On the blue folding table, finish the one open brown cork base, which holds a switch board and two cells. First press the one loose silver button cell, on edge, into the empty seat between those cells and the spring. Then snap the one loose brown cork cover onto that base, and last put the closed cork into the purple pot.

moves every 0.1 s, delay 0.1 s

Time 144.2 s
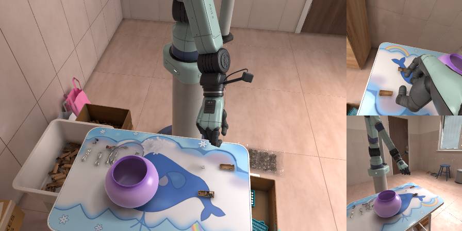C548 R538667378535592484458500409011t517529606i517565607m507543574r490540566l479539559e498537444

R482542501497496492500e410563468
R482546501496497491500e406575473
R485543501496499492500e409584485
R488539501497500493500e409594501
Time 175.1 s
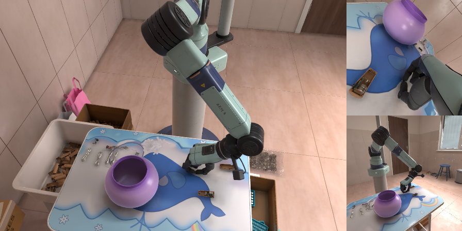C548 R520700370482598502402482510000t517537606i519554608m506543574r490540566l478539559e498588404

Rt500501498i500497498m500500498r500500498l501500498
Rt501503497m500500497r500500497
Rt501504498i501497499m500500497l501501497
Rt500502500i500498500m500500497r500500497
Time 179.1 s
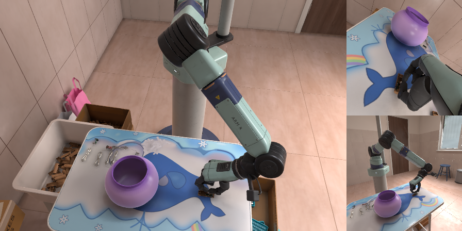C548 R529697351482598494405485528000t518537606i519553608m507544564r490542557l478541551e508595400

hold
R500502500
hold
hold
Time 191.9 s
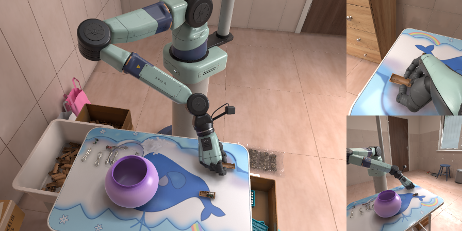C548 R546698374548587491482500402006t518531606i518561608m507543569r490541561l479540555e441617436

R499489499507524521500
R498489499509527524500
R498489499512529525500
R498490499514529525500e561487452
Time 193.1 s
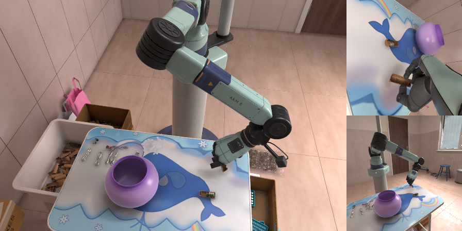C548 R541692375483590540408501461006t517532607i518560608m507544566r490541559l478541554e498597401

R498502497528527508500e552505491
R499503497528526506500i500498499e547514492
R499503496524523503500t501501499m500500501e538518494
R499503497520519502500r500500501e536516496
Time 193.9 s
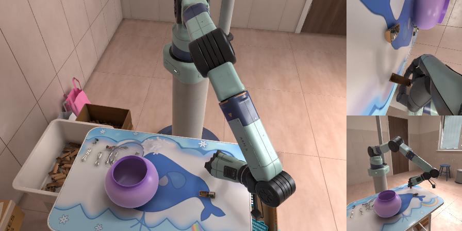C548 R541692375507555583400500509006t518532607i518561608m507544567r490541560l479540555e531602399

Re530501505
hold
R499500500
hold
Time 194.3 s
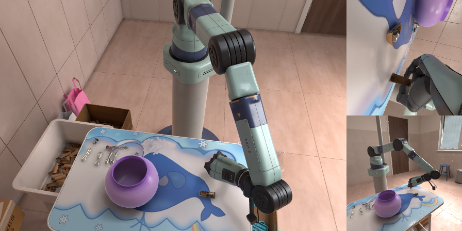C548 R541692375510553584401500512006t518532607i518561608m507544567r490541560l479540555e539603401

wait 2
R500501501
R500501502
R501502503
R501503504501500500500
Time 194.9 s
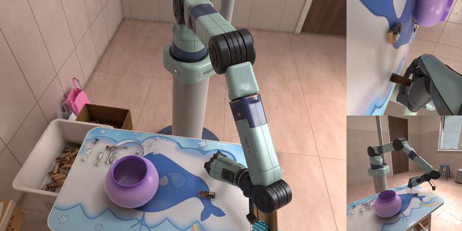C548 R541692376510553584401500512006t518532607i518561608m507544567r490541560l479540555e539602401

R501504504
R500504503
hold
R500502501
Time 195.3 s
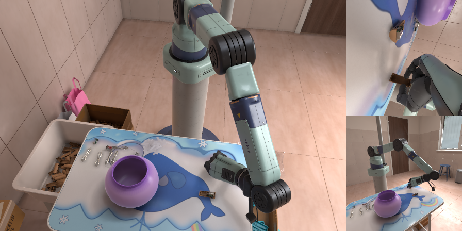C548 R541693377510552585401500512006t518532607i518561608m507544567r490541560l479540555e539603400

hold
Rt500501499i500498500m500500501
R500500500i500499500m500500501
Rt500499500i500501500m500500499
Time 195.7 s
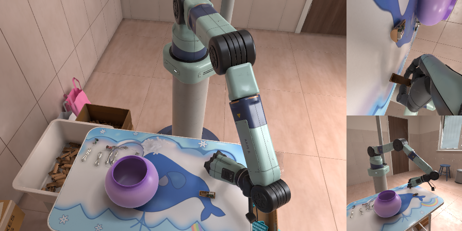C548 R541693377510552585401500512006t518532607i518561608m507544568r490541560l479540555e539603400

Rt500496500i500503499m500500499
hold
Rt500498500i500502500
Rt499497500i499505500m500500503r500500502l500500502
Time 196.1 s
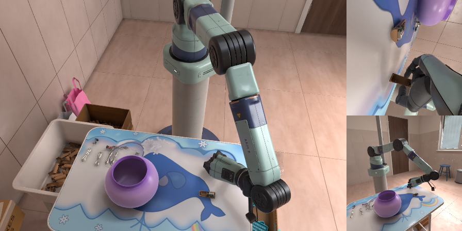C548 R541693377510552585401500512011t518528607i518564607m507544567r490541560l479540555e539603400

Rm500499505r500499503l500499502
Rt500498500m500500505r500499503l500499503
Rm500500504r500499503
Rr500500502l501500502
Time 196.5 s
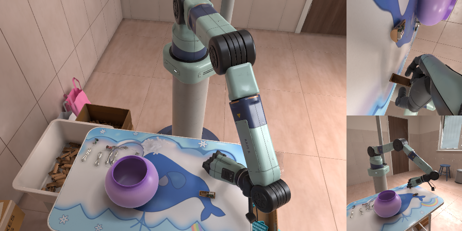C548 R541693377510552585401500512016t517526607i517569607m507544573r490540565l478539558e539603400

R500499498499500500500r500500502
R500498496497500501500
R499495492494500501500
R499493490491499501500
R498488490486496501500
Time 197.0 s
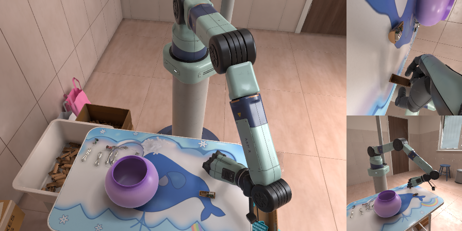C548 R541693375510556582401500512016t517525607i517569607m507544574r490540566l479539559e539601401

R499484491482493501500
R499480493479490501500
R500479496479489501500
R500482498482490500500
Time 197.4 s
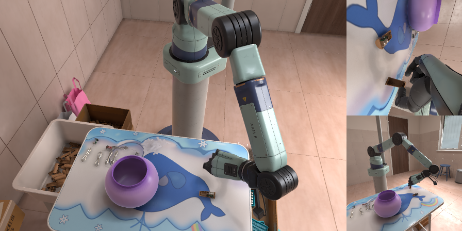C548 R540688371502572569400500503016t517525607i517569607m507544574r490540566l479539559e541584406

R500487499487492500500
R499493499492496500500
hold
hold
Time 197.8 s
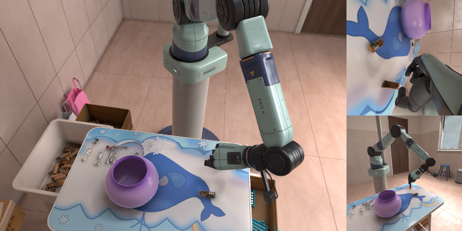C548 R540684371497582557400500495016t517525607i517569607m507544574r490540566l479539559e542575410

hold
Ri500500501
Rt500498504i499504506
Rt501488513i498515515
Rt500475517i498528516
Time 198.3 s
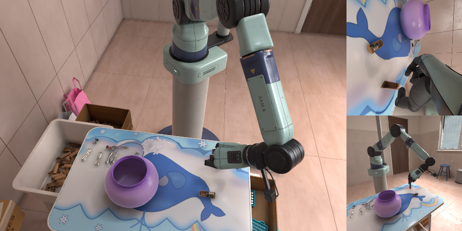C548 R540684371497582557400500495023t518522612i516575616m507544574r490540566l479539559e542575410

Rt499469511i500530508
Rt499476503
Rt498488499
Rt498495499
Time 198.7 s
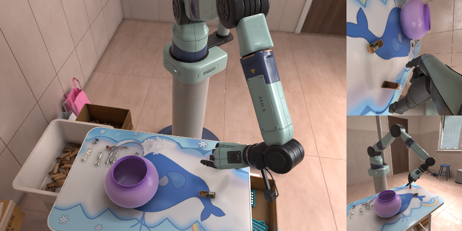C548 R540684371497582557400500495069t516490623i516605624m507544574r490540566l479539559e542575410

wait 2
Rt500499500
R501499500499497500500t500517501i499489501
R501499501497493500500
R502497502494486499500i499486500
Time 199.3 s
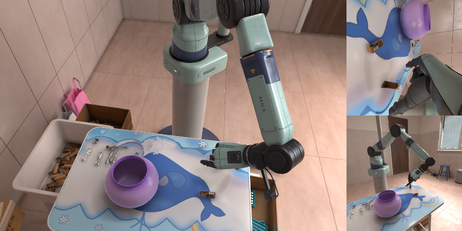C548 R540684371496582557400500493058t515498625i515598625m507544574r490540566l479539559e543574411

R502495503490477498500t500511500i500487500
R503492505487468496500t500515500i500487500
R503491507483459494500t500515500i500487500
R502490508483454491500t500511500i500488500e499446543
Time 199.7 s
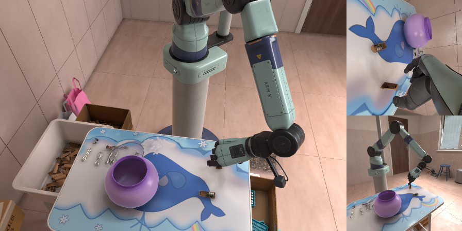C548 R540682371484589543406501465033t515515624i515581625m507544574r490540566l479539559e545561420

R503490508485451489500t500501500i500495500e494450543
R503492509489450490500t501502500i501496500m500500499r500500499l500500499e492458539
R503494510494449493500t500502500i500496500m500500501r501500500l500500501
R502497511498449497500t500504500r500500501l500500501
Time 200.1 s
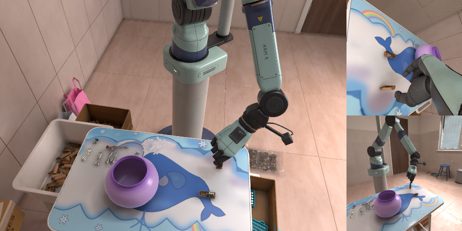C548 R540680373478596516442500419022t515521624i515572625m507544573r490540566l479539559e543546434

R502499510500450501500t500501500i500499500r500500501
R502501511501452503500t501505499i501495499m500500498r500500499l500500499e488488511
R502502511501454505500t500501500i500499500m499500500r500500499l500500499e466491499
R501502511500455506500t500504499i500496499m500500499r500500498e446494491
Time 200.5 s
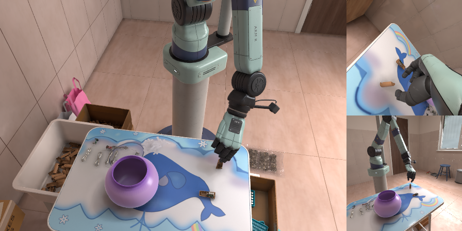C548 R541679376472596501498500400016t515525624i516568625m507544573r490540566l479539559e539541438

R502501510498455505500t500504499i500496499m500500497r500500497l501501498
R501500509497453505500t499500500i500501500m500500501r500500501l500500501
R501501508496458504500t500503500i500498500m499500500r500501500l500500499e428506489
R500502506496466504500m500500498r500501498l500501498e417515487
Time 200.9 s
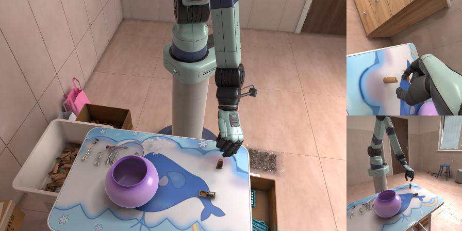C548 R541680379469593483551501414013t515527624i516567624m506543573r490540565l479539559e518540435

R500503504495473503500i500497500r500500497l501500497e407526487
R499502502495477503500t500496501i500503501m500500502r500500502l500500502e404534490
R499503501493477504500i499504501m500500502r500499503l500500502e401546494
R499506501490474505500m500500502r500500502l500500502e390568498
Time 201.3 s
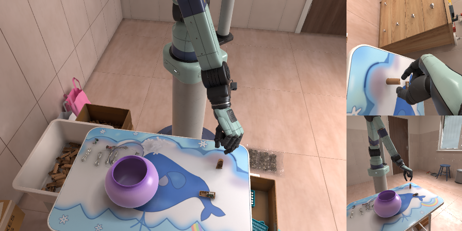C548 R542681381472591468577501436012t515528624i516566625m506543572r490540564l479539558e487550431

R499508501487472506500m500500502r500500501l500500501e382592506
R498509501484473506500e384612518
R497509500483476505500e399623531
R497510500483478505500e419625542
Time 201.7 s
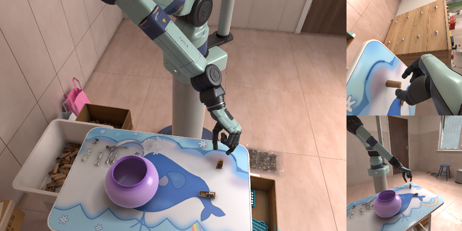C548 R542684382479583447593500464016t515525625i515568625m506543574r490540566l478539559e449584435

R497511500482479504500e438620552
R497512500482478503500e456607557
R497510500483480502500e473581552
R498508499487484501500e485552539
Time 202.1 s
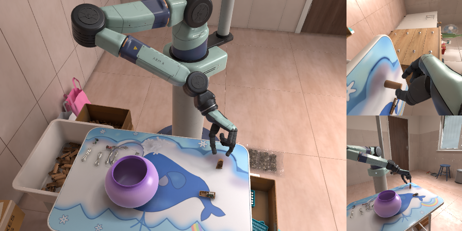C548 R541687381492569428599500489016t515525625i515569625m506543574r490540566l478539559e432621452

R499505500492490501500e493526522
Re497511510
hold
hold
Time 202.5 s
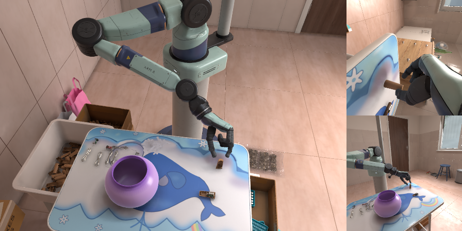C548 R541688381500562421600500500016t515525625i515569625m506543574r490540566l478539559e430628458

hold
R500501499
R500503497
R499506494e501510501
R499508491e502513501
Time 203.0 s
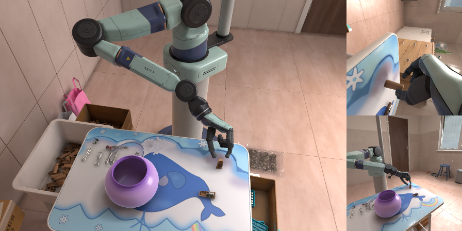C548 R541689380500562421600500501016t515525625i515569625m506543574r490540566l478539559e430629458

R499509490e502514500
R500508490e503511499
R500506492e502510500
R500504495e501509501
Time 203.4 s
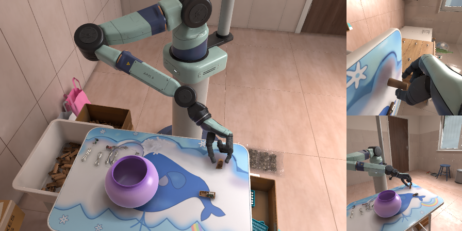C548 R541692376500562421600500501016t515525625i515569625m506543574r490540566l478539559e431634458

hold
hold
hold
Rt500506500i500495500
hold
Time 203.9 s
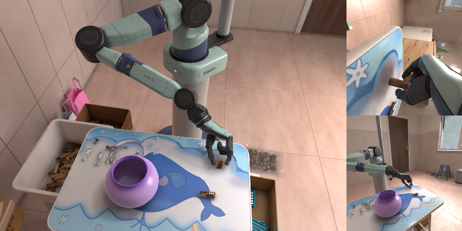C548 R541692376500562421600500500015t515526625i515568625m506543574r490540566l478539559e431635458

Rt500506500i501494500
Rt500505500i501494500
Rt500505500i501494500
Rt500501499i500498499
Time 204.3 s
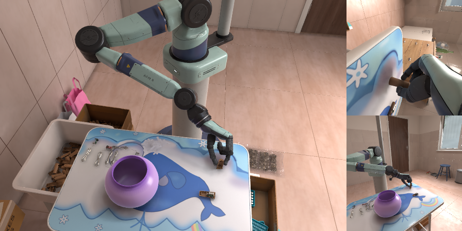C548 R541692376500562421600500500006t515532625i516562626m506543574r490540566l478539559e431635458

Rt500506498i500494498m500500499r500500499l501500499
Rt501509497i501491497m500500497r500500497l501500497
hold
Rt501510497m500500497r500500497l501500497
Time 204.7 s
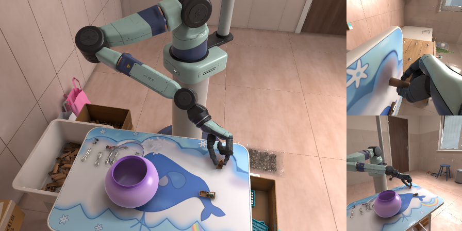C548 R541692376500562421600500500004t515533624i516560625m506544572r490540564l479539557e431635458

Rm500500497r500500497
Rm500500497l500500498
Rt501509498m500500497r500500497l500500498
hold
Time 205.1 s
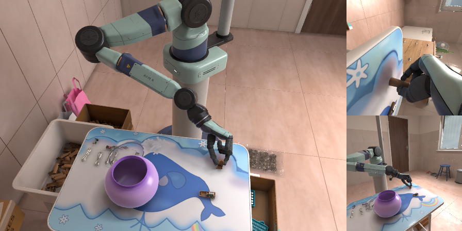C548 R541692376500562421600500500004t515533624i515560625m507544569r491540561l479539555e431635458

Rm500500497r500501497l500501498
R500498500
R500495499m500500497l500501498e500501502
R500491497503503499500m500500497r499501499e501502499
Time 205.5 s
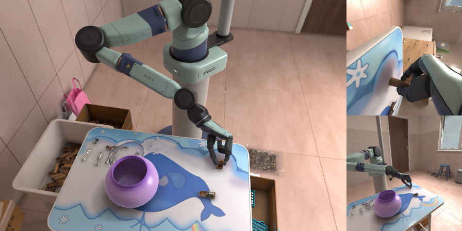C548 R541692376500562421600500500004t515533624i515560625m507544566r491541558l479540552e431635458

R499488495508508499500e503499492
R498487490515516498500e507493480
R497489487521522497500m500501499r500501499l500501499e511482468
R495491483526528495500e514480463
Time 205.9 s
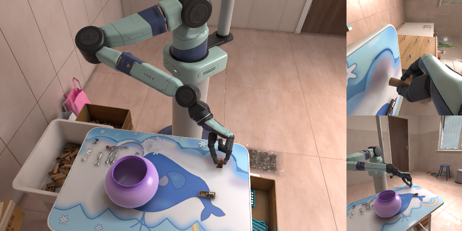C548 R540689374493570429599499489004t515533624i515560625m507544563r490542557l479541551e433633453

R494491481528530492500
R493491480528531489500
R492492480526531487500
R491493480525531485500e509504487
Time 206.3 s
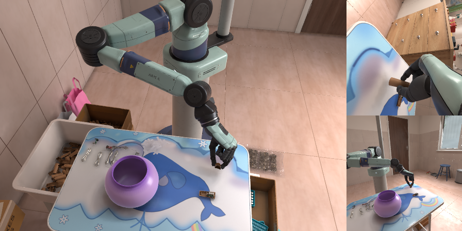C548 R538686369481590461589499454005t515533624i515560625m507545563r490542556l478542551e438628442

R490494480524531482500e506511493
R489495481522531480500e503517499
R488498481519532478500e501521505
R486502481517532476500e498519509
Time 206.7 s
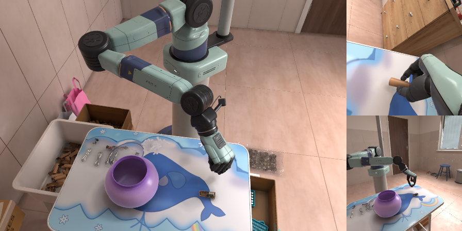C548 R535685363494600494566500425005t515533624i515560625m507545563r490542556l478542551e439633441

R485506481515532475500e495510512
R484508481512532474500e492504515
R484510482509532473500e490498517
R484511483506532472500e489498520
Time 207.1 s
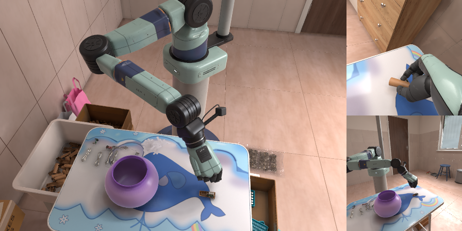C548 R531686357525596508532500405004t515533624i515560625m507545563r490542556l478542551e437635446

R485511484504531472500e489503521
R486511487501529474500e492509521
R488512490500525478500e494514519
R493513494499517484500e497514514
